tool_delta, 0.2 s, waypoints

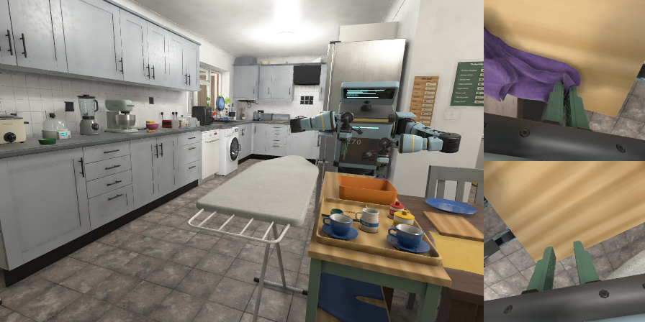R 625 247 1519, 0 100 0, -58 0 -81, 27. L 853 391 1493, -6 99 -12, 37 14 92, 5. Base. Camera 1207, 1 20 98, 100 -3 0

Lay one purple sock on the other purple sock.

R500500500 L499497502500500500499 B500500500
